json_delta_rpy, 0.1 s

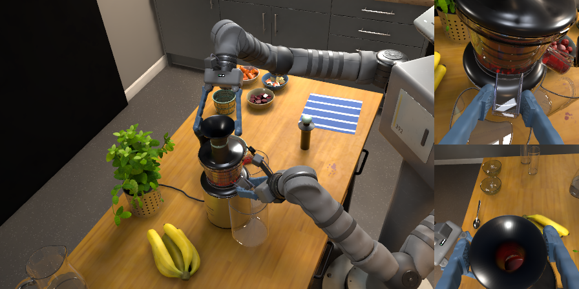R 682 -64 405, 37 63 -68, 86 -51 -1, 99. L 624 -12 198, 33 -69 -64, -90 -43 0, 36. Camera 847 754 1119, -14 -72 -68, -96 27 -9

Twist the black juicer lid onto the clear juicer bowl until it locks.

{"right": {"position": {"x": 1.8, "y": -0.3, "z": 0.0}, "rotation": {"roll": 0.0, "pitch": 0.0, "yaw": -2.8}, "grip": 0.72}, "left": {"grip": 0.21}}
